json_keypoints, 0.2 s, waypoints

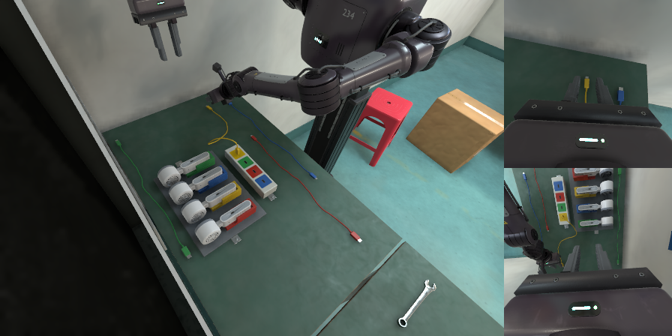R 595 -135 402, 0 22 -97, 100 0 0, 29. L 384 -312 75, 9 -74 -67, -99 -12 0, 30. Base. Camera 826 454 734, -42 -45 -79, -79 61 7
{"right": {"points": [595.2, -161.7, 519.3, 570.8, -134.8, 402.3, 619.7, -134.7, 402.4]}, "left": {"points": [373.0, -223.6, 155.5, 359.4, -314.9, 74.9, 408.9, -308.8, 75.0]}, "base": [0.0, 0.0, 0.000]}

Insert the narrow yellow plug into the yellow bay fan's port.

{"right": {"points": [595.1, -161.8, 519.3, 570.8, -135.0, 402.3, 619.7, -134.9, 402.4]}, "left": {"points": [373.5, -226.5, 150.6, 359.9, -317.8, 70.0, 409.3, -311.6, 70.0]}, "base": [0.0, -0.1, 0.000]}
